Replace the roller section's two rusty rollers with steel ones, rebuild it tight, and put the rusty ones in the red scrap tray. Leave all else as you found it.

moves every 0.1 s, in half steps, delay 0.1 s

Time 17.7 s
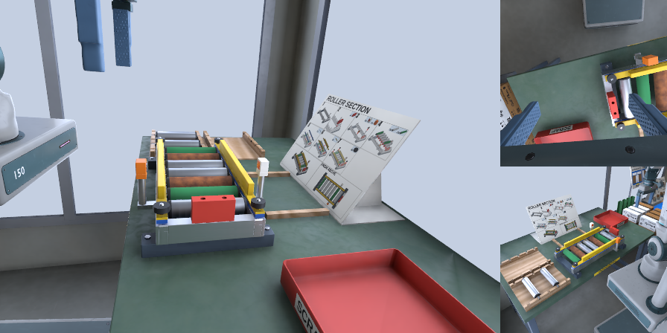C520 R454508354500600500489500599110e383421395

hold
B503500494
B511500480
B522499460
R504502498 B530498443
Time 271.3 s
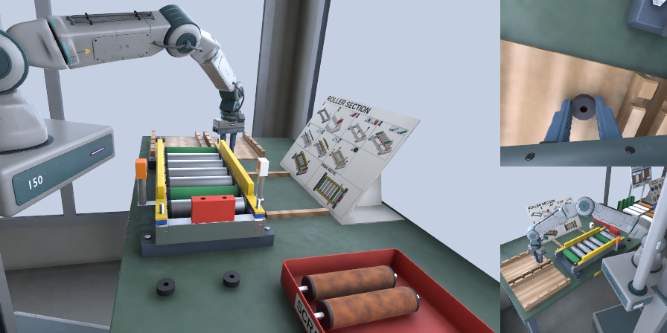C520 R484591529500600500417500444027e452492458

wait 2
R499478498500498500500
R499454498500490500500
R500430496500462500500
R498422492500434500500
R498418486500414500500
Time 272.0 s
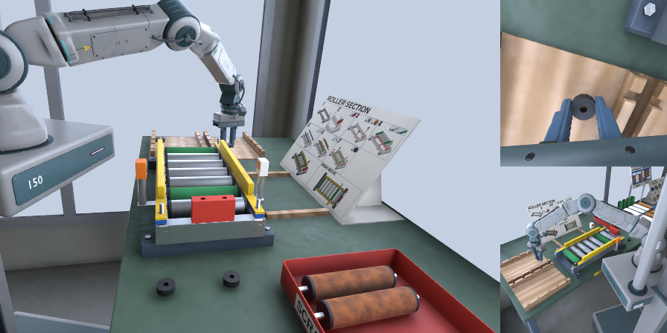C520 R484583529500600500424500435027e452487456

R497420479500406500500e513460458
R494428469500402500500e516460450
R493434461500402500500e515458444
R491444449500404500500e515456438
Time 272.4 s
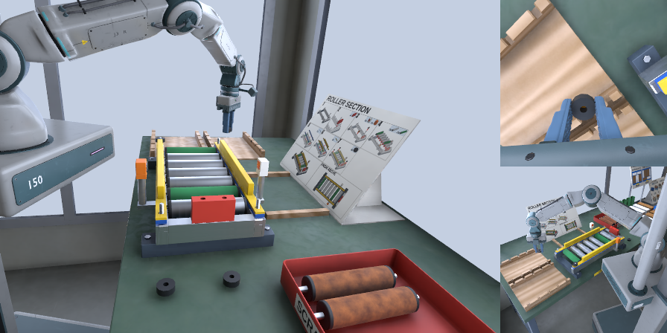C520 R484567525500600500477500403027e454478448

R489454439500404500500e516460431
R488470433500402500500
R486482429500402500500
R485496425500404500500
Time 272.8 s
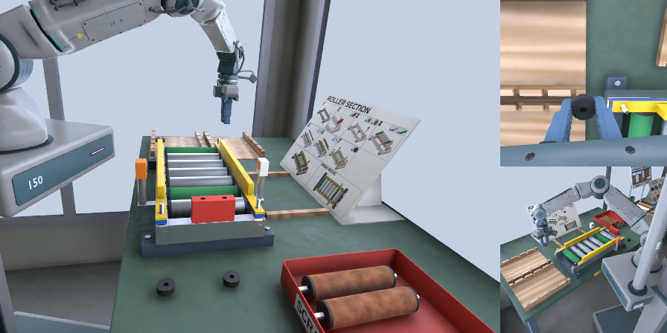C520 R481558513500600500544500410027e457470434

R485508427500410500500
R489526439500428500500
R492538455500452500500
R495540476500476500500
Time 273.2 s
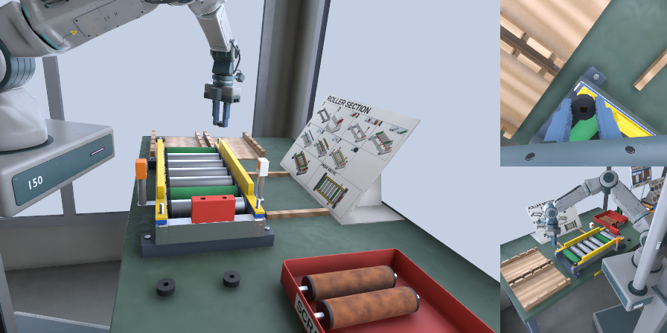C520 R479559499500600500588500452027e460467420

R498530492
R499516498
R500506500500500500500
hold
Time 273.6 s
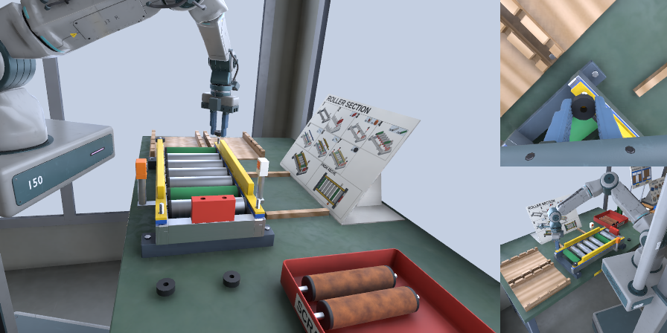C520 R478565496500600500592500461027e462469418

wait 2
R503500501
R503504501
R503508501
R500512500
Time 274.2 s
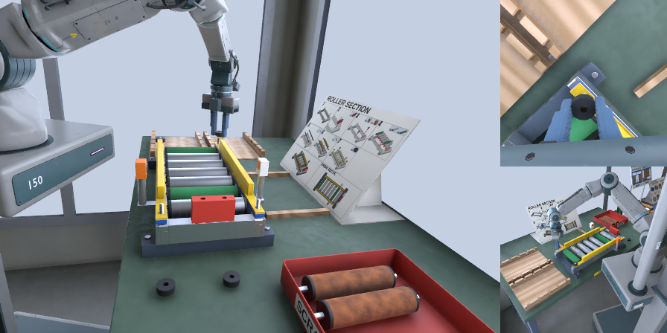C520 R478566496500600500592500461027e462469419

R500512500
R497514499
R499518498
R501500502500500500500
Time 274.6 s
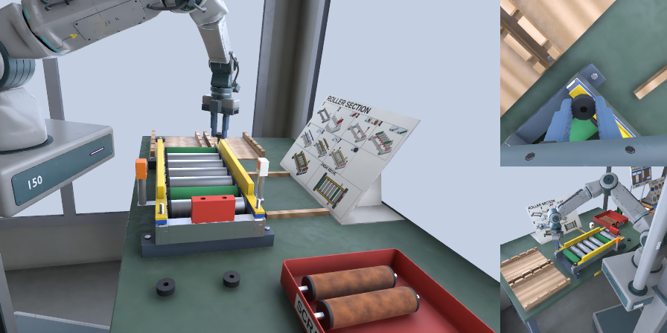C520 R479567496501600500592499461027e462470419

R500500500
hold
hold
hold
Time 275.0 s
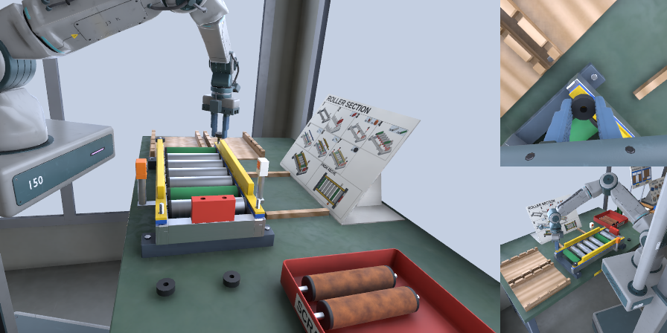C520 R479567496501600500592499462027e462470419

hold
hold
R499502498501510502500
R498502496499526503500
R497504495498538501500
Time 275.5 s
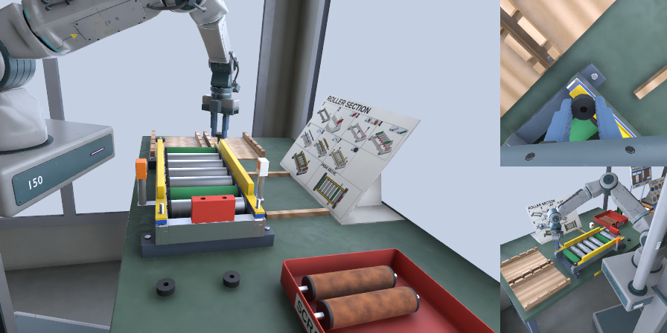C520 R479567496500600500592500460027e462470419

R498504496500540500500
R498502501500518500500
R500502500500486500500
R500504500500466500500
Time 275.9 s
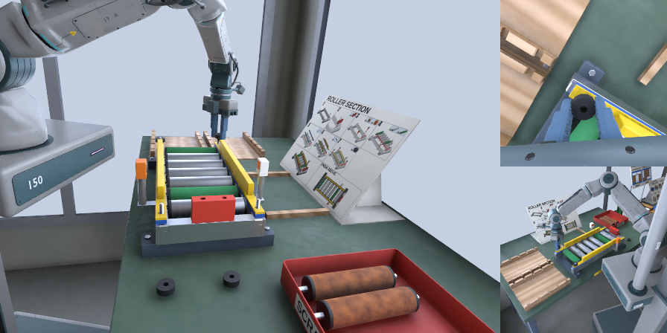C520 R478568496500600500580500440027e461468420

R499504498500462500500
R500504500500472500500
R500508500500486500500
R500512500
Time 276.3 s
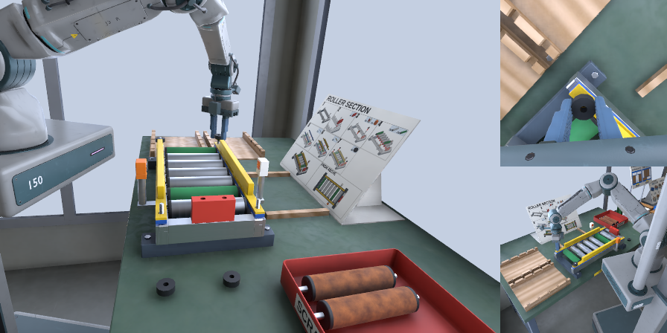C520 R478568496500600500591500459027e462470419

R499512498
R500510500
R499506498
R499506498
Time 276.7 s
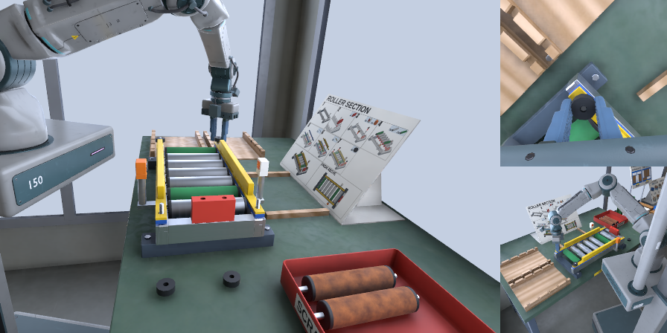C520 R478571496500600500592500461027e463471419

hold
hold
R499506498500548500500
R499506498498596501500
R499506498498622501500
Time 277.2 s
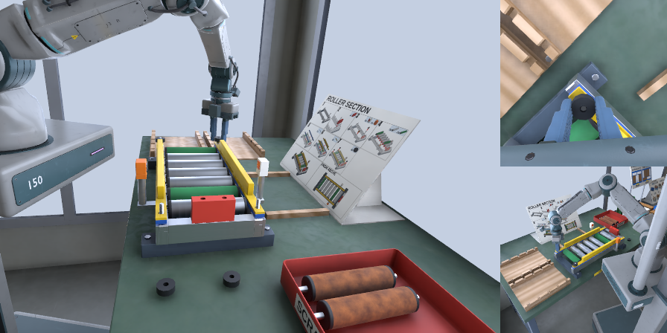C520 R478571496500600500588500453027e462470420

R499506498499624503500e480476523
R499506498499626503500
R501506497499626503500
R501506497499626503500
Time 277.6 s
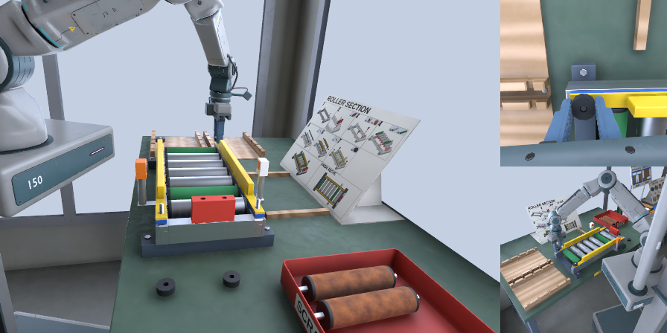C520 R478571496500600500522500403027e458465425

R500506496499626503500
R500506496499626503500
R500506496499626503500
R500506496499626503500
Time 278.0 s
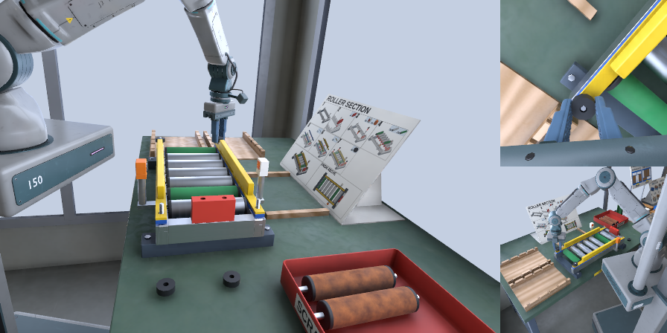C520 R478571496500600501449501414027e452459431

R499506494499626503500
R499506494499628503500
R499508494497628504500e474490530
R499508494497626504500e476494529
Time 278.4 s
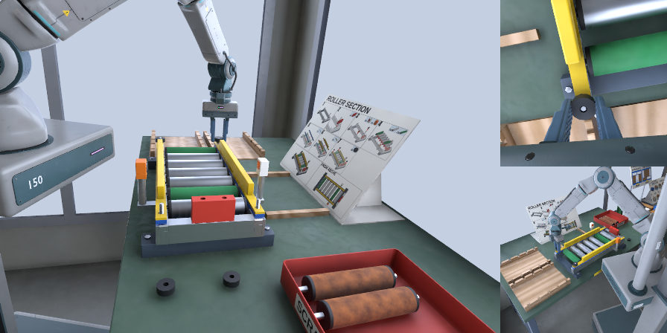C520 R478571497501600501400501494027e446455437

R499508494497626504500
R499508494499626503500
R497508493499626503500
R497508495499626503500
